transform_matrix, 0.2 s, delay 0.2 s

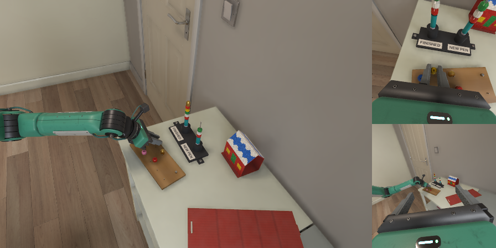R 447 -105 382, 45 88 -17, 89 -45 4, 110. L 628 462 33, 68 16 -72, 23 -97 0, 17. Base. Camera 557 -127 737, 20 67 -72, 97 -22 7
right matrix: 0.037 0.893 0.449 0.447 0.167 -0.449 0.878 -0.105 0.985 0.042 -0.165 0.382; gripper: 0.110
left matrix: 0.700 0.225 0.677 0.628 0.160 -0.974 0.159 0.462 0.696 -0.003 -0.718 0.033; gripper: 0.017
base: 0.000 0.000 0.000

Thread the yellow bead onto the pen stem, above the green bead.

right matrix: 0.036 0.893 0.449 0.447 0.165 -0.449 0.878 -0.105 0.986 0.043 -0.164 0.382
left matrix: 0.703 0.208 0.680 0.648 0.148 -0.978 0.146 0.453 0.696 -0.002 -0.718 0.099; gripper: 0.000
